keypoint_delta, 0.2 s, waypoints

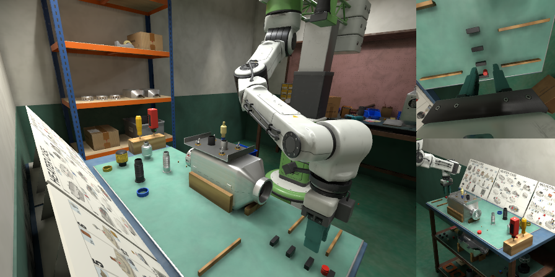R 240 332 344, 1 100 1, 74 -1 68, 34. Base. Camera 407, 1 30 95, 100 -2 0

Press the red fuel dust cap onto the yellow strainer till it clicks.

R511527481498498497498500497 B500500500
